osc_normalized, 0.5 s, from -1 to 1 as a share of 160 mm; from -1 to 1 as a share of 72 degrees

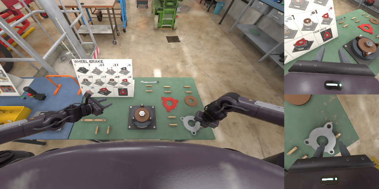R 308 -378 63, 1 -12 -99, -53 -85 10, 48. L 433 226 138, 64 -50 -59, -62 -79 0, 46. Base. Head 0 57. Camera 124 -1 708, 54 0 -84, 0 -100 0

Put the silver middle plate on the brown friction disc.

[-0.002, -0.006, -0.006, 0.000, 0.000, 0.000, 0.13, 0.000, 0.000, 0.000, 0.000, 0.000, 0.000, 0.16, 0.000, 0.000, 0.000, 0.000, 0.000]
